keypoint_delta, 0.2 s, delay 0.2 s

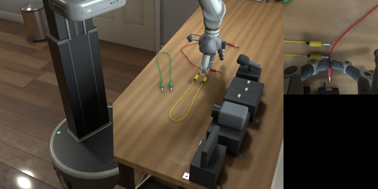R 261 820 1221, 0 100 1, 46 -1 89, 0, tips 0 -14 157, 30 112 167, 0 9 159, -30 112 167. Base. Camera 856, -2 61 79, 100 4 0

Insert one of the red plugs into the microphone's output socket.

R501501499503500504498500496t500503499i500493504m500497498r500493504 B500500500
